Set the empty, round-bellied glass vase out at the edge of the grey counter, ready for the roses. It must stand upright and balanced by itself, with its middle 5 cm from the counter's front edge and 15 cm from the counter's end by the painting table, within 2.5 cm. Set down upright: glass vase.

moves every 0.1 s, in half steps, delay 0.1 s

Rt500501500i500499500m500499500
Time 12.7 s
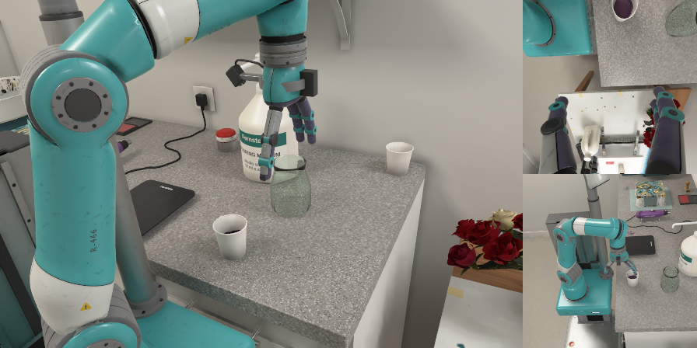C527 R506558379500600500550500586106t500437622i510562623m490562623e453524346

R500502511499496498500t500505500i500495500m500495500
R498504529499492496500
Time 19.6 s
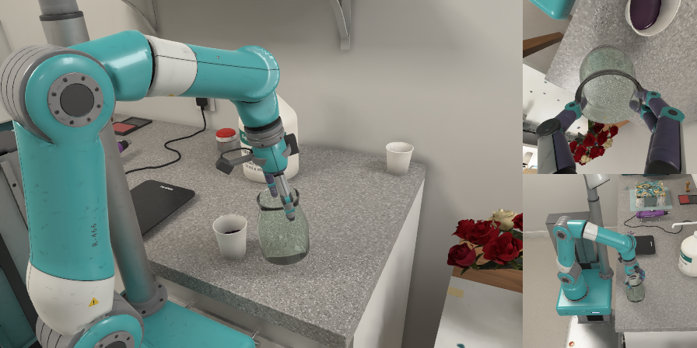C527 R502591393517598508479496598060t500462622i510538623m490533623e445522343

R481526460
R487530477499500503500
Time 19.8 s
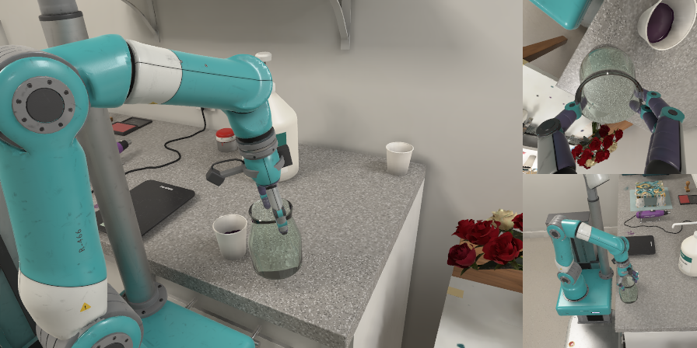C527 R499593388516598507480496598060t500462622i510538623m490533623e443522340

R494526489499500503500
R499518496
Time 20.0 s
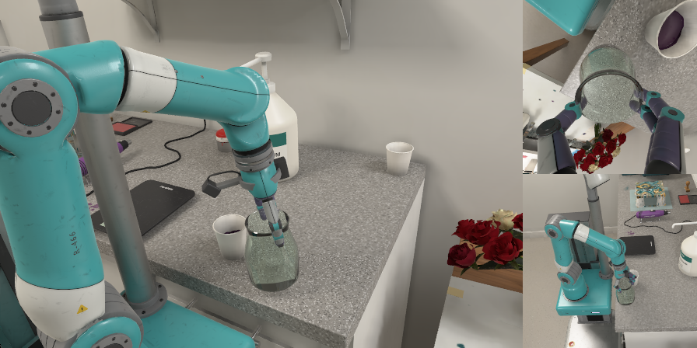C527 R498597386515599507480496598060t500462622i510538623m490533623e443522340

R500508500
hold
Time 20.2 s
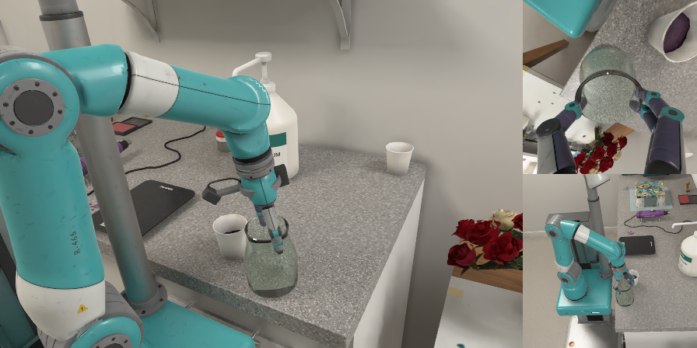C527 R498598386515599507480496598060t500462622i510538623m490533623e443522340

hold
R498504501t500512499i500489499m500492499
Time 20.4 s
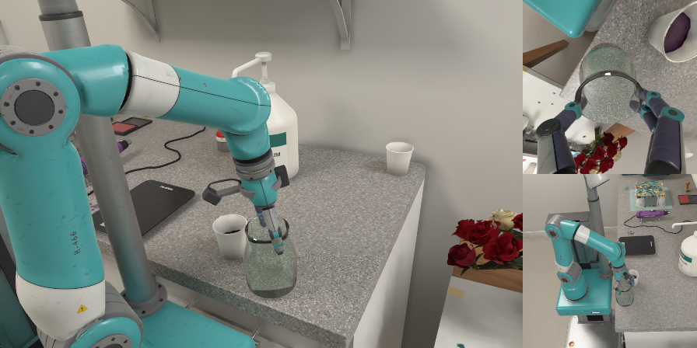C527 R498599386515599507480496598060t500462622i510538623m490533623e443522340

Rt500501500i500500501m500500501
Rt500499500i500502500m500502500
Rt500498500i500503500m500503500
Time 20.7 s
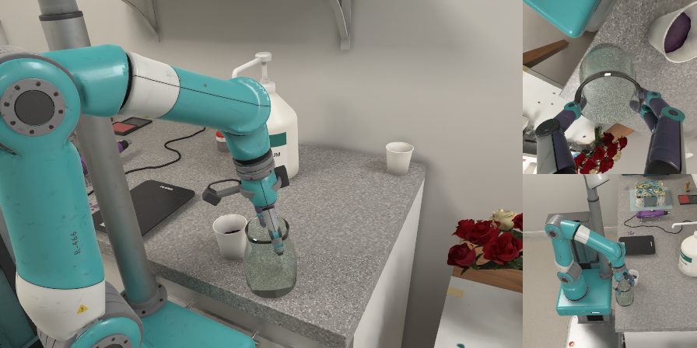C527 R498599386515599507480496598063t500460622i510540623m490535624e443522340

R500502500t500497500i500503500m500503500
Rt500493500i500507500m500511500
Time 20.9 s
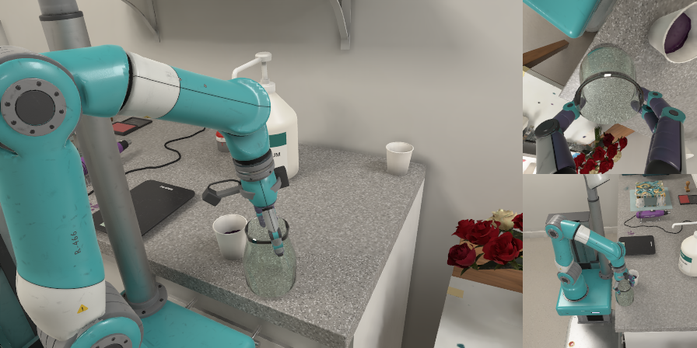C527 R498599386515599507480496598066t500459622i510541623m490536623e443522341

Rt500488500i500509500m500513500
Rt500492501i500506500
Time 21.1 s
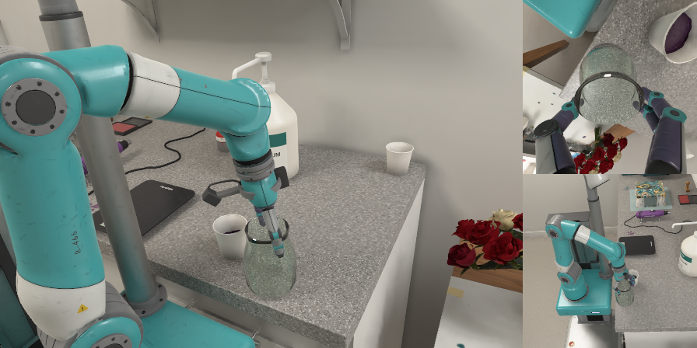C527 R498599386515599507480496598077t500454622i510546623m490543624e443522341

Rt500496500
Ri500501500
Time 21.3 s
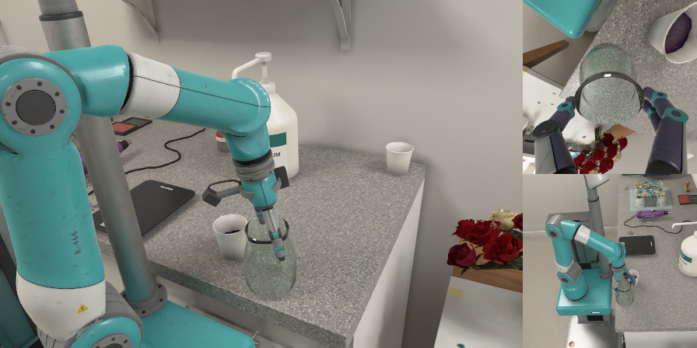C527 R498599386515599507480496598085t500450622i510549623m490549624e443522341

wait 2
R497492499t500493500i500507500m500507500
R497476499t500489501i500513500m500513500
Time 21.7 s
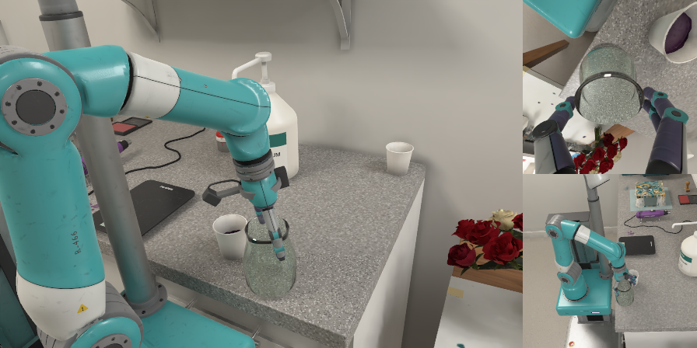C527 R498599386515599507480496598085t500450622i510549623m490549624e443522340

R495454498t500491501i500513499m500513499
R490432495t500492500
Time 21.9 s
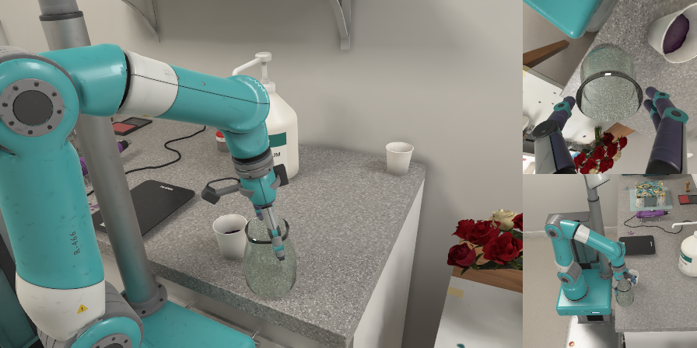C527 R498596386515599507480496598102t500442623i510558624m490558624e442522339

R487420494i500502500
R489418493m500501500
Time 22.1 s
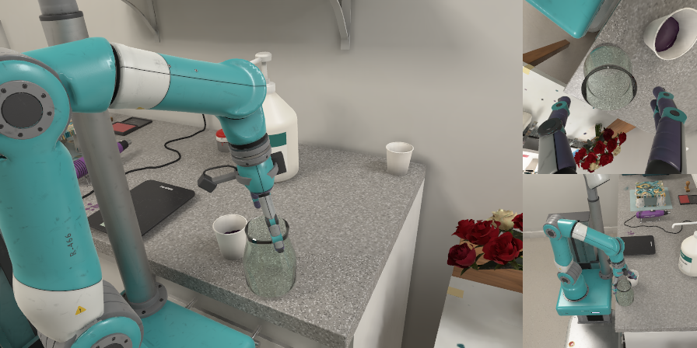C527 R497588385515599507480496598106t500438623i510562623m490562623e440522337

R492432496
R495448498
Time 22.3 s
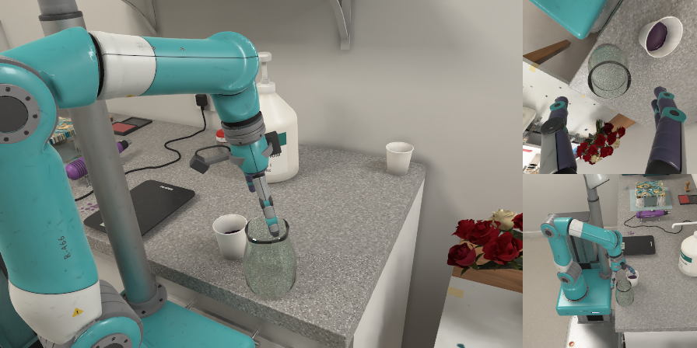C527 R496580385515599507480496598106t500436622i510563623m490563623e438522336

R495468498
R497486499
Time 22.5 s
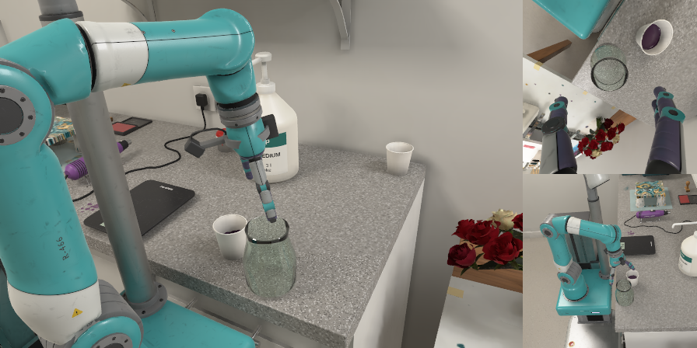C527 R495575384515599507480496598106t500436622i510562623m490563623e438522336

hold
hold
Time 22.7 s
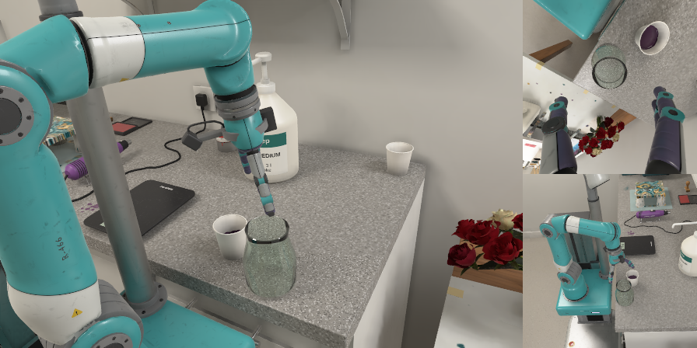C527 R495574384515599507480496598106t500436622i510562623m490563623e438522336

hold
hold
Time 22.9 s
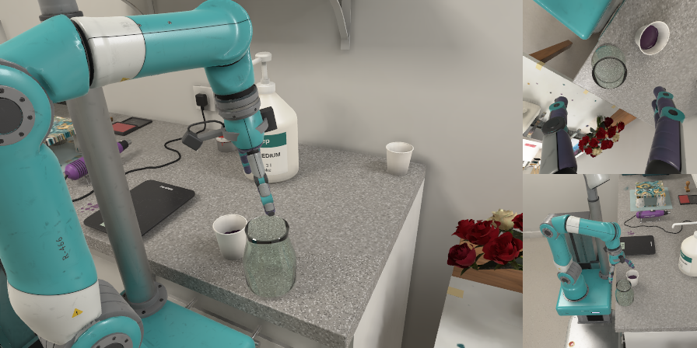C527 R495574384515599507480496598106t500436622i510562623m490563623e438522336

hold
hold
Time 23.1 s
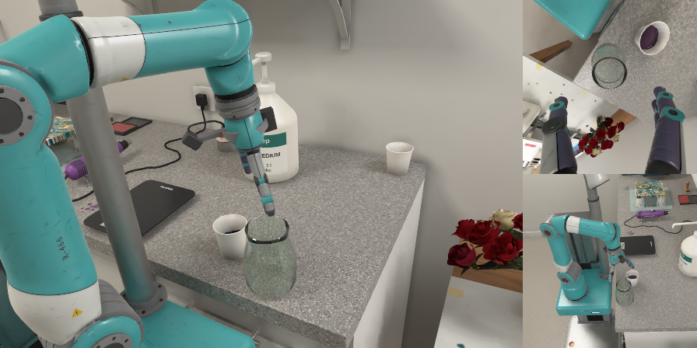C527 R495574384515599507480496598106t500436622i510562623m490563623e438522336

hold
hold
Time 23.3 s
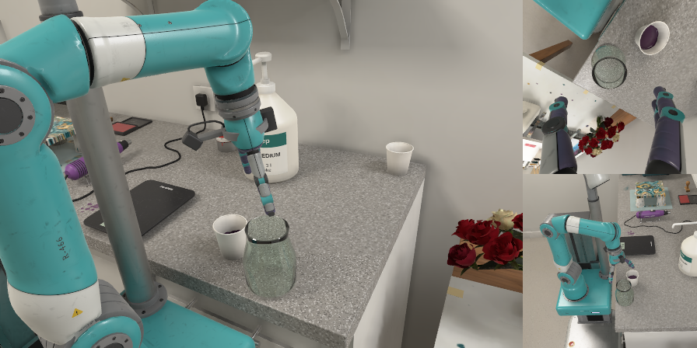C527 R495574384515599507480496598106t500436622i510562623m490563623e438522336

hold
hold
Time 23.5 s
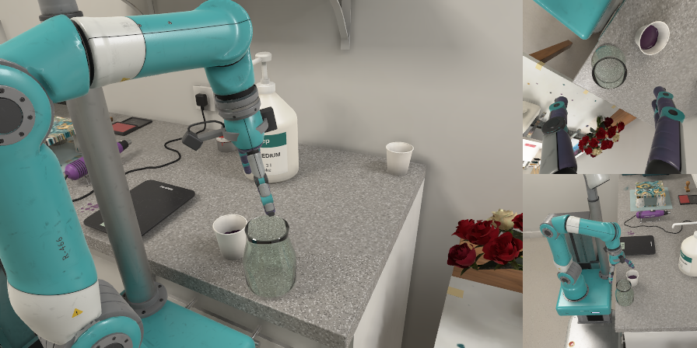C527 R495574384515599507480496598106t500436622i510562623m490563623e438522336

done
